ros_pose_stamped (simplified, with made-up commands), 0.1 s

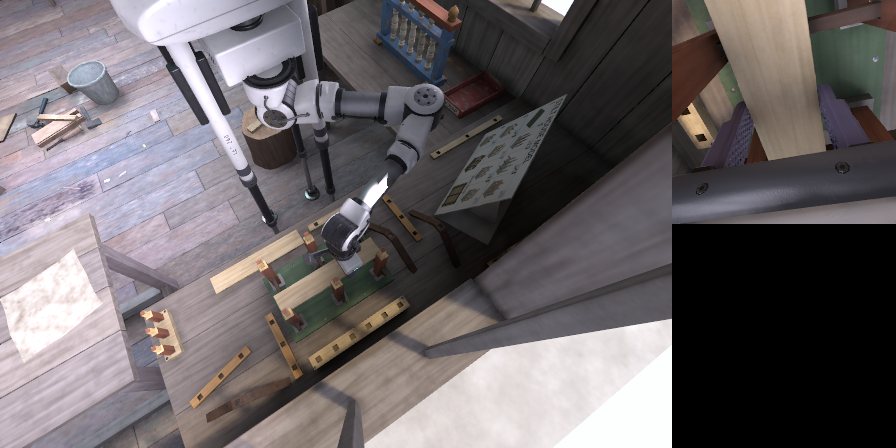R 621 -50 128, 0 1 -100, -100 -1 0, 58. Base. Camera 867 -170 956, -40 18 -90, 52 85 -6
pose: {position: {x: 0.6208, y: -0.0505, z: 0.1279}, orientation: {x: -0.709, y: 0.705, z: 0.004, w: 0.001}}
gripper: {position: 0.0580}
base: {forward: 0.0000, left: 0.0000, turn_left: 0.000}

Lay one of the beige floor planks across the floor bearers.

pose: {position: {x: 0.6266, y: -0.0504, z: 0.1259}, orientation: {x: -0.709, y: 0.705, z: 0.004, w: 0.000}}
gripper: {position: 0.0480}
